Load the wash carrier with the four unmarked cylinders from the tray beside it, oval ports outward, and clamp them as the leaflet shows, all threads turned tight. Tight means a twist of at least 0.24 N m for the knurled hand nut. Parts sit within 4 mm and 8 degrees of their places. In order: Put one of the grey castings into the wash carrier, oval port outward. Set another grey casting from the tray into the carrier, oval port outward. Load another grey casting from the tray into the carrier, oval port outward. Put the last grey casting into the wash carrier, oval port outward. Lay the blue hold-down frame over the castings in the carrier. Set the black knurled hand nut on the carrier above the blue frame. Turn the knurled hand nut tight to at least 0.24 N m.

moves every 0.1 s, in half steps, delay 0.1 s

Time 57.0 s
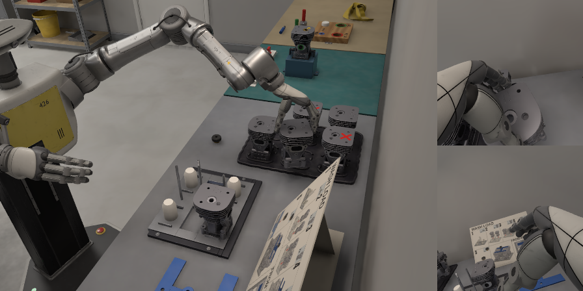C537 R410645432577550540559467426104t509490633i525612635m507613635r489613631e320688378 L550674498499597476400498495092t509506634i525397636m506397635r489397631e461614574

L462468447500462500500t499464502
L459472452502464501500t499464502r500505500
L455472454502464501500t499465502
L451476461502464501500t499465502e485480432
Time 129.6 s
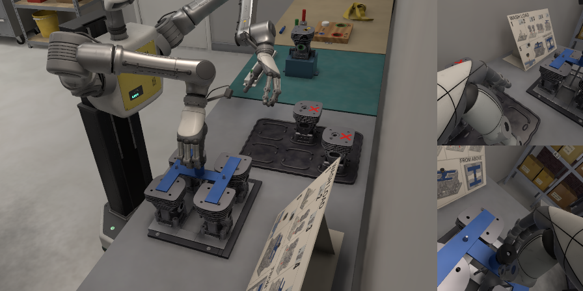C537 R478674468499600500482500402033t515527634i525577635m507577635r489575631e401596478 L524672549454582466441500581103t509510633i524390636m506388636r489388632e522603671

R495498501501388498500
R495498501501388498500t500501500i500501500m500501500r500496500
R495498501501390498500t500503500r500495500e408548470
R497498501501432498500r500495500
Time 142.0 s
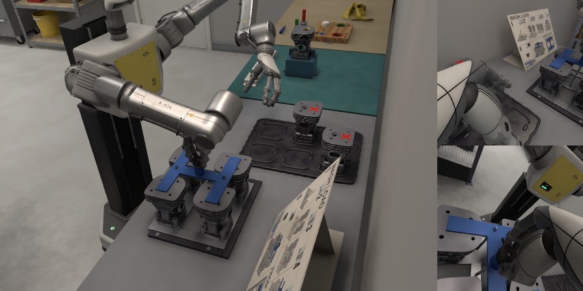C537 R478675467500600500439500579027t515530634i525572635m507573635r489569631e417614474 L524672549454582466441500581103t509510633i524390636m506388636r489388632e522603671

Rt504533487
Rt504533487
Rt503525492i498486496m500493498
R496496502500502500500t501509498i499495499m500498499
Rt500499500i500501500m500501500
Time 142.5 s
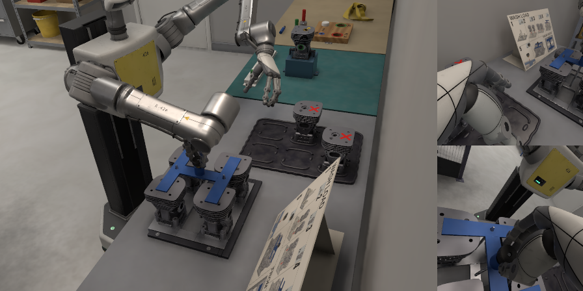C537 R478674467500600500443500582027t515530634i526573635m507573635r489569631e416614473 L524672549454582466441500581103t509510633i524390636m506388636r489388632e522603671

Rr500501500
R496498502i500501500m500501500r500502500
Rt500500499i500501500m500501500
Rt500499500i500503500m500503500r500504500
Rt499495500i500505500m500504500r500507500
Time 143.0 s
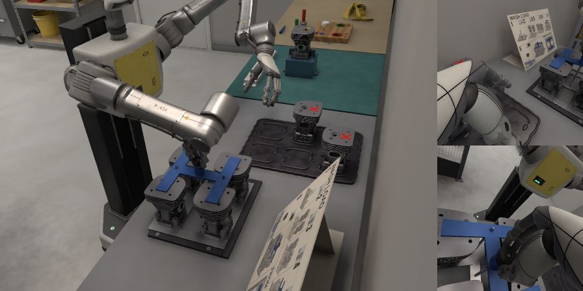C537 R478674467500600500444500583032t515527634i526574635m507575636r489570631e416614473 L524672549454582466441500581103t509510633i524390636m506388636r489388632e522603671

Ri499504500m500503500r500508500
Rt500497500i499501500m500501500
R497498501500492500500
R497498501500460500500t500501500
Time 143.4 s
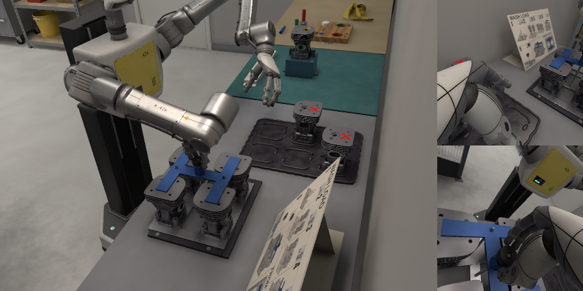C537 R478674467500600500444500583040t514522634i525579636m507579636r489578631e416614473 L524672549454582466441500581103t509510633i524390636m506388636r489388632e522603671

R498498503500424500500
R501498505500406500500
R501498505500404500500e533476531
R499496506497404501500
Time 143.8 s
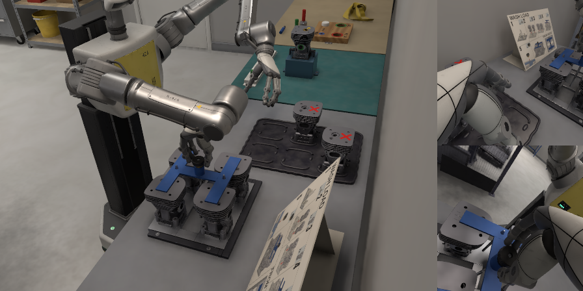C537 R478675467500600501417500556039t514523634i525578635m507578636r489579631e421613476 L524672549454582466441500581103t509510633i524390636m506388636r489388632e522603671

R497496505497402501500
R498496503497402501500
R496496502499404502500e483462513
R496496502500402500500
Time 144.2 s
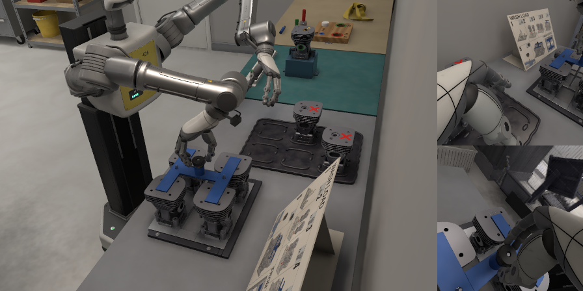C537 R478675467500600500402500479039t514523634i525578635m507578636r489579631e421605481 L524672549454582466441500581103t509510633i524390636m506388636r489388632e522603671

R498496503500402500500
R496498502498404499500
R496498502498404499500e440478487
R496496502500404500500
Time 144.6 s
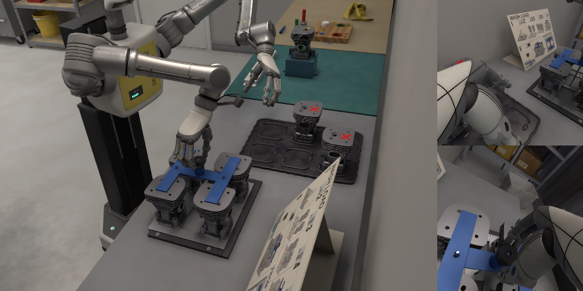C537 R478675468500600500441500420039t514523634i525578635m507578636r489579631e411598480 L524672549454582466441500581103t509510633i524390636m506388636r489388632e522603671

R495496501500404500500
R495498501501404498500
R495498501501404498500e408516470
R495498501501402498500
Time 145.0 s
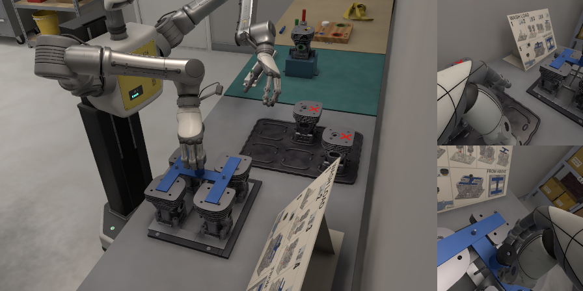C537 R477674468499600500508500400039t514523634i525578636m507578636r489579631e394597475 L524672549454582466441500581103t509510633i524390636m506388636r489388632e522603671

R496498502501402498500t500501500i500498500m500498500r500498500
R496498500501404498500t501505500i500495500m500494500r500495500
R497498498502412497500i500499500r500495500e432542478
R498496499502444497500m500500499r500495500
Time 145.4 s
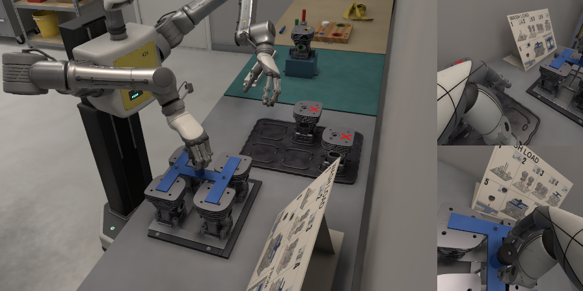C537 R477674468498600499566501425038t514524634i525578636m507578636r489578631e376604469 L524672549454582466441500581103t509510633i524390636m506388636r489388632e522603671

R498496503502478497500t501503500r500495500
Rt500503500r500495500
Rt501503500
Rt501503500
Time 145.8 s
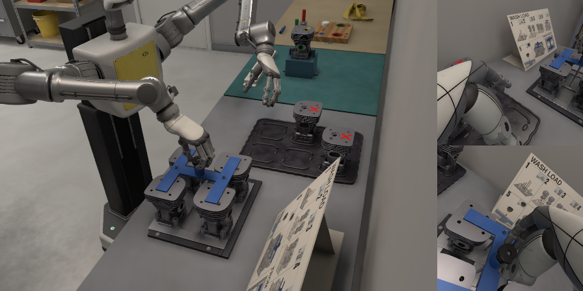C537 R477674468500600499588500452033t515529634i525578636m507577635r489571631e370607468 L524672549454582466441500581103t509510633i524390636m506388636r489388632e522603671

R499498502501504498500t501510497i500492498m500497499r500503500
R499500502500524500500t502522492i499485496m499493498
R498498503500542500500t503533487i498479494m499490497
R500498504500552500500t503531488
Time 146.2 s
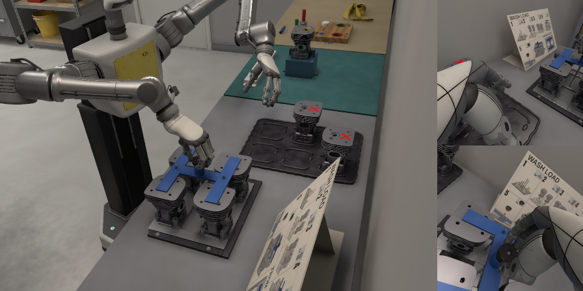C537 R477675468500600500584500445029t516532633i525577635m507576634r489571631e371606468 L524672549454582466441500581103t509510633i524390636m506388636r489388632e522603671

R501496503500554500500t503531488
R501496503499556502500t503531487m500491497r500499500e559470519
R501498503499556502500t503531487
R501498503497556501500t503531487
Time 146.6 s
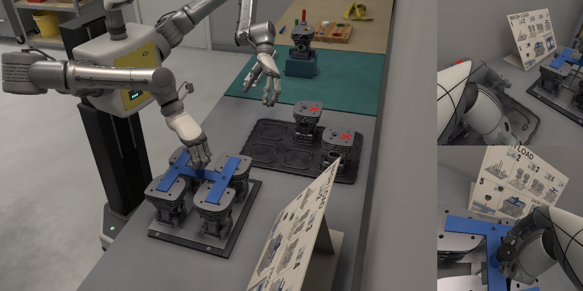C537 R477675468501600501562500421027t516532633i526576635m506576634r489572631e379601470 L524672549454582466441500581103t509510633i524390636m506388636r489388632e522603671

R502498501497556501500t503531487i497480494m500492498
R502498501499556502500t503531487
R498498499499556502500t503531488m500491498
R497498498499556502500t503530488i496482495m500489497e564488522
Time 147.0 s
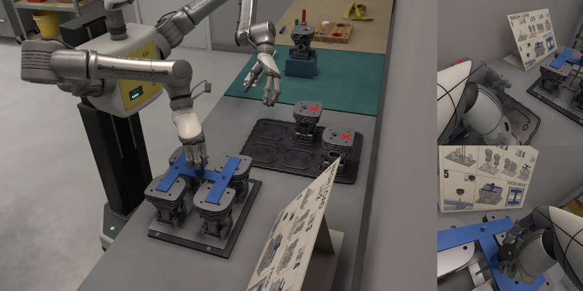C537 R478674468501600500521500402026t516533633i527574635m506577635r489571631e390597474 L525672549454582466441500581103t509510633i524390636m506388636r489388632e522603671

R497498498499558502500t503530488
R495498497499558502500t503531487
R495498497500556500500t503531487
R495498501500486500500t503530488i495484495m500488496
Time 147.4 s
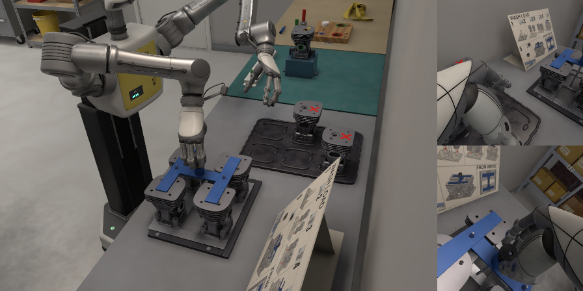C537 R479674468500600500482500402026t516533633i528573635m506577635r489571631e402596478 L525672549454582466441500581103t509510633i524390636m506388636r489388632e522603671

Rt503530487i496486495
Rt503530488m501487495
Rt503529488i497484495
Rt503529488
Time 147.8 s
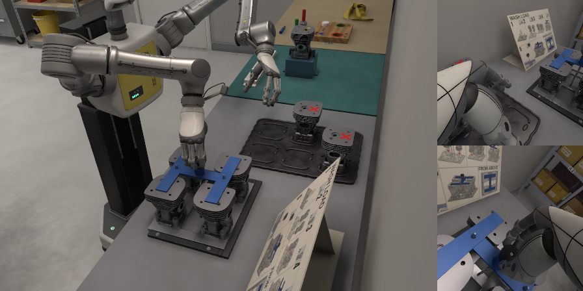C537 R479674468501600500488500401025t516534633i526573635m506578635r489571631e401596477 L524672549454582466441500581103t509510633i524390636m506388636r489388632e521603672

Rt502529488
R495498501500500500500t502529488
Rt502529488
Rt502528489
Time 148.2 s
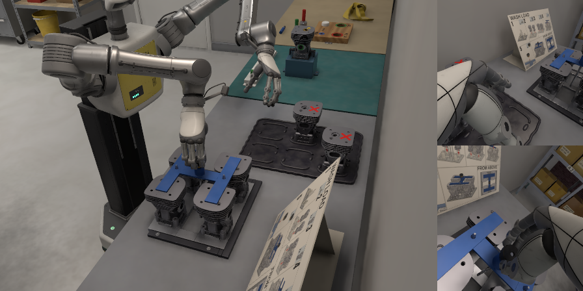C537 R479674468501600499487499401025t516534633i526573635m506578635r489571631e401596477 L525672549454582466441500581103t509510633i524390636m506388636r489388632e522603671

Rt502528489
Rt501522492i498488496m500490497
Rt500508498i499496499m500496499
Rt500499500i500501500m500501500
Rr500501500
Rt500499500i500501500r500502500
R496498500m500501500
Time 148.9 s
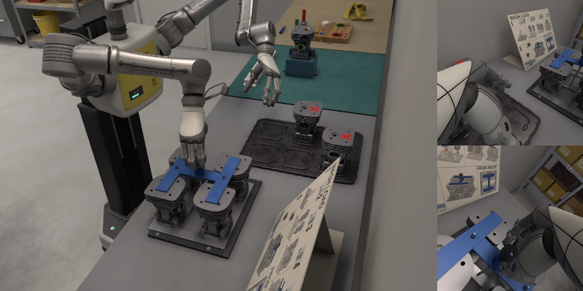C537 R479674468501600499487499401029t516532633i526575635m506580635r489572631e401596477 L524672549454582466441500581103t509510633i524390636m506388636r489388632e522603671

Rt500498500i499502500m500503500r500504500
Rt499493500i499505500m500505500r500507500
Rt498490500i499506500m500503500r500507500
Ri499504500
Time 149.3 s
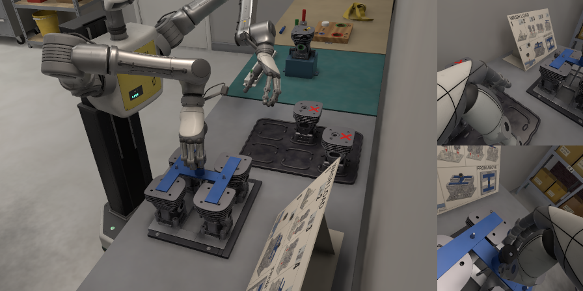C537 R479674468501600499487500401035t515529633i526578635m506583635r489576632e401596477 L524672549454582466441500581103t509510633i524390636m506388636r489388632e522603671

Rt499496500i499500500m500498500
hold
Rm500497500
Rm501497500
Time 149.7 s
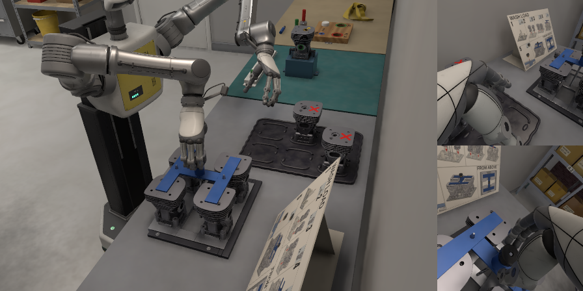C537 R479674468500600500487500401044t514521634i524580635m506582635r489581632e401596477 L524672549454582466441500581103t509510633i524390636m506388636r489388632e522603671

hold
Ri500499500m500499500r500498500
R493498500t500502500
R490498501t500510499i500495499m500497499
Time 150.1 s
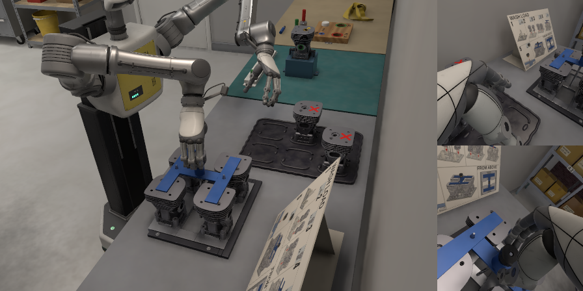C537 R479674468500600500487500401042t514521634i524579635m507580635r489580632e401596477 L524672549454582466441500581103t509510633i524390636m506388636r489388632e522603671

R490498501t500502501i500499500m500498500
R493498500t500505500i500497500m500498500
R493498500t499496501i500501501m500500501
hold
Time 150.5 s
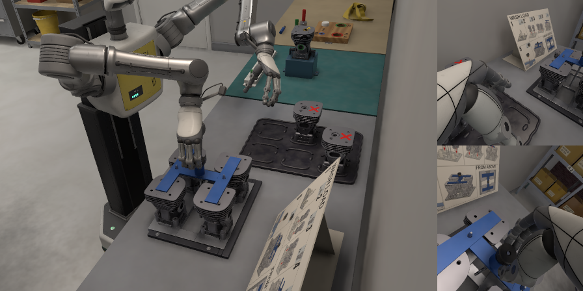C537 R477674468501600500487500401035t515527634i525577635m506578635r489579632e400596477 L524672549454582466441500581103t509510633i524390636m506388636r489388632e522603671

R496498500
Rt500502500i500497500m500498500r500498500
Rt501506500i500494500m500494500r500494500
Rt502509500i500493500m500491500r500491500
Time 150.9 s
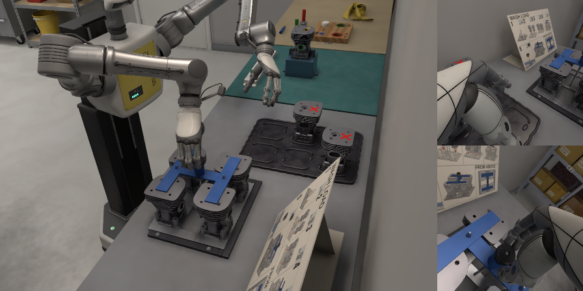C537 R477674468501600500487500401036t514525634i525577636m506577636r489578631e399596477 L524672549454582466441500581103t509510633i524390636m506388636r489388632e522603671

Rt501505500i500499500m500494500r500495500
R498500503t500501499i500496499m500499499r500494500
Rt501513496i499489497m500497498
Rt503526492i498482495m500492497
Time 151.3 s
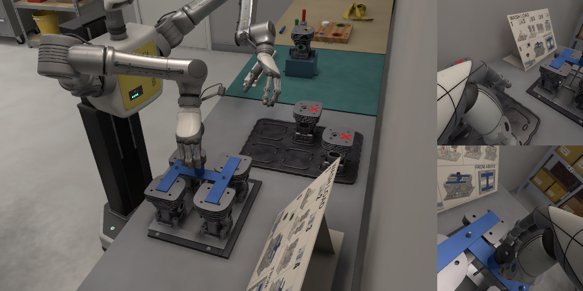C537 R477674468501600500487500401029t515528635i525576636m506572636r489570632e399596477 L524672549454582466441500581103t509510633i524390636m506388636r489388632e522603671

Rt504534487i498477493m500489496
Rt503533487
Rt503533487i497476492r500499500
Rt503532487
Rt503532487m499490496
Rt503532487
Rt503532487
R499498502500512500500t503532487
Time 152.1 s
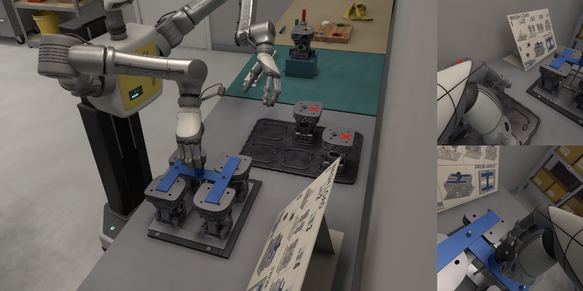C537 R477674468500600499487500401025t515531634i525575636m506571635r489566632e399596477 L524672549454582466441500581103t509510633i524390636m506388636r489388632e522603671

R499498502500526500500t503532487
R500498500500532500500t503532487
R500498500500532500500t503533487
R499498502500496500500t503533487
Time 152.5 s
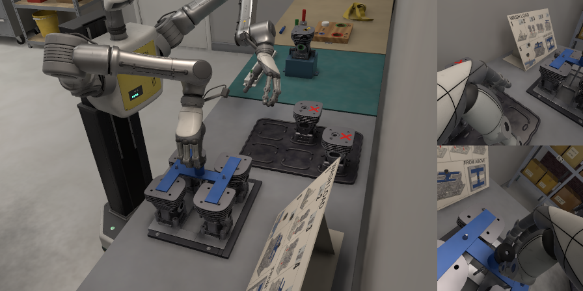C537 R477674468500600500473500404025t515531634i526575636m506570635r489566632e403596478 L524672549454582466441500581103t509510633i524390636m506388636r489388632e522603671

Rt503533487m500492497
Rt503532487i496475492
Rt503532487
Rt503533487
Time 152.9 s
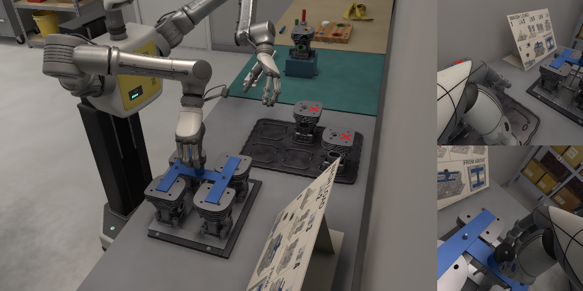C537 R477674468500600500476500403025t515531634i526575636m506570634r489566632e402596477 L524672549454582466441500581103t509510633i524390636m506388636r489388632e522603671

Rt503532487
R499498502500512500500t503531488i496476492m501493498
R499498502500522500500t503531488
R500498500500528500500t502530488
R502498501500528500500t502530488
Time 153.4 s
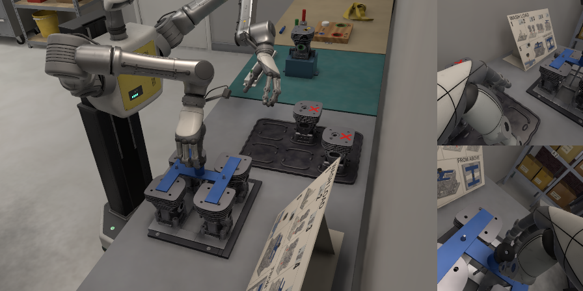C537 R477674468500600500468500405025t515531634i527575636m507570635r489566632e404597478 L524672549454582466441500581103t509510633i524390636m506388636r489388632e522603671

R502498501500530500500t502530488
R497498501500490500500t503530488
Rt503530488
Rt503530488
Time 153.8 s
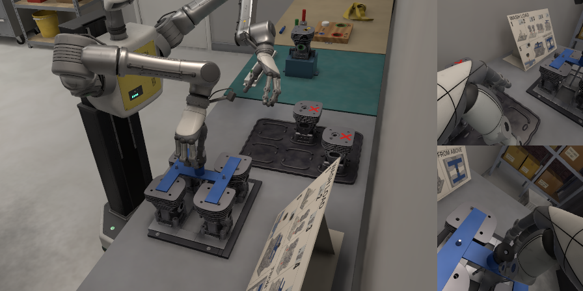C537 R476674468500600499460499408025t515531634i527575636m507570635r489566632e405597478 L524672549454582466441500581103t509510633i524390636m506388636r489388632e522603671

Rt503530489m500494498
Rt503530489
R499498502500510500500t503529489
R501498503500522500500t503529489
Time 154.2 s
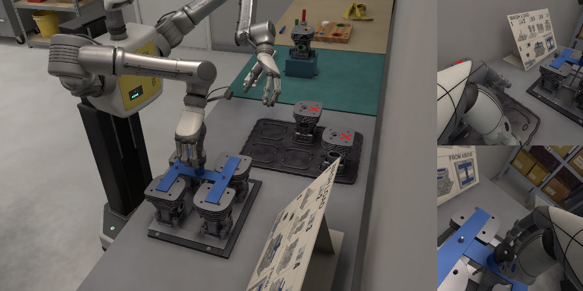C537 R476674468500600499464499407025t515531634i527575636m507569635r489566632e405597478 L524672549454582466441500581103t509510633i524390636m506388636r489388632e522603671

R501498503500530500500t503528490i496477493m500494498
R502498501501532498500t503528490
R502498501500534500500t503528490m500495498
R503498499498534499500t503527490m500497499
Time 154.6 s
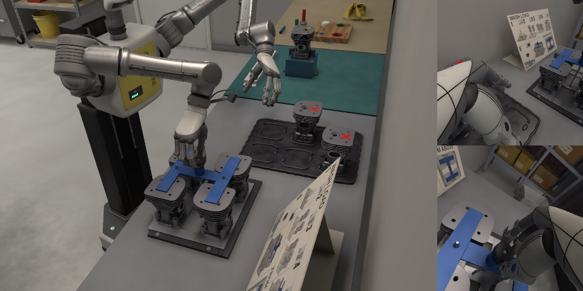C537 R476674469500600500447500415024t515532634i527575636m507568635r489566632e409598479 L524672549454582466441500581103t509510633i524390636m506388636r489388632e522603671

R505498499498534499500t503526490m500499499
R505498499500534500500t503526491i495478493
R503500499500528500500t503525491
Rt503527490m500496498e515502507
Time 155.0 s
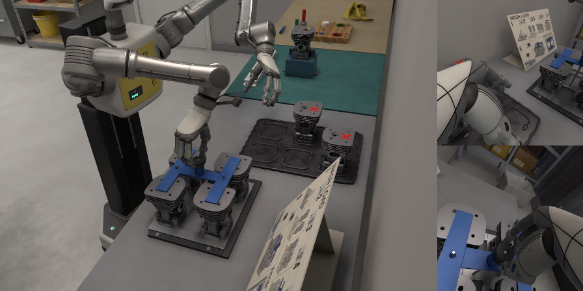C537 R477674469500600499429499430024t515532634i527575636m507569635r489566632e414600480 L524672549454582466441500581103t509510633i524390636m506388636r489388632e522603671

Rt503528489i496476492m500494498
Rt504530488i496475491
Rt504531488
R498498499t502516495i497487496m500497499
Rt500499500i499500500m500501500
R498496499i500501500r500501500
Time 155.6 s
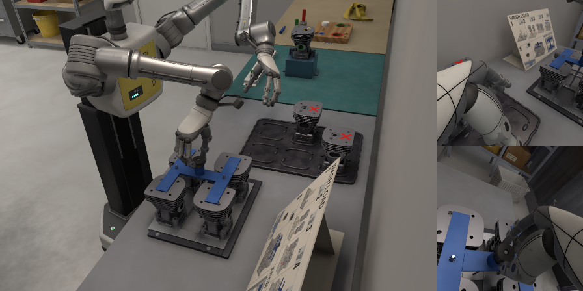C537 R477674469500600499425499433025t515531634i527575636m507570635r489566632e415600481 L524672549454582466441500581103t509510633i524390636m506388636r489388632e522603671

Rm500501500
R497494501t500500499i500501500m500501500r500502500
R497494501m500501500r500502500
R495482504t500497500i500504500m500504500r500504500
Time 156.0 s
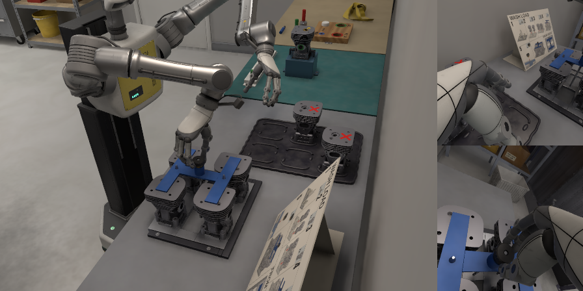C537 R477674469500600499425499434030t515529634i527577636m507572635r489568632e415600481 L525672549454582466441500581103t509510633i524390636m506388636r489388632e522603671

R492462509499500497500t499492500i499505499m500509500r500510500
R479456534493498491500t498489500i499507499m500511500r500511500
R461470572486494485500t498489500i499508499m500511500r500512500
R449488597481492481500t498491500i499508500m500509500r500513500
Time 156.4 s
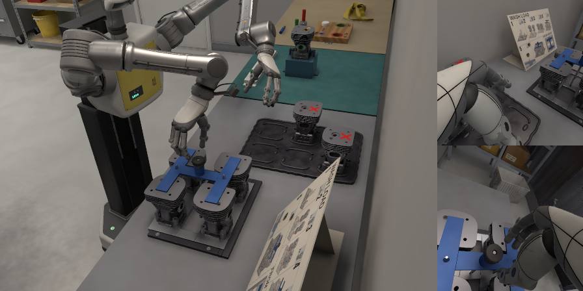C537 R475667473504600496425500433046t514520633i526584635m507582635r489578632e411596481 L525672549454582466441500581103t509510633i524390636m506388636r489388632e522603671

R443498606482492480500i499504500r500509500e474464517
R443506606482492480500e486466524
R443510606482492480500e503468530
R445512607482492480500e520470537
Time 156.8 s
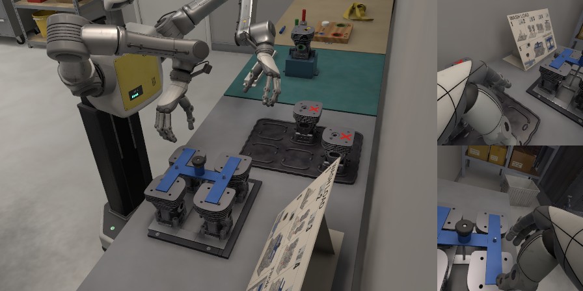C537 R464667495521596481430501428060t513513634i525589635m507589635r489589632e404588485 L524672549454582466441500581103t509510633i524390636m506388636r489388632e522603671

R445512607482492480500e536468549
R444514604482492480500e552468564
R445516600483494483500e566468577
R453514586486494485500e565474581
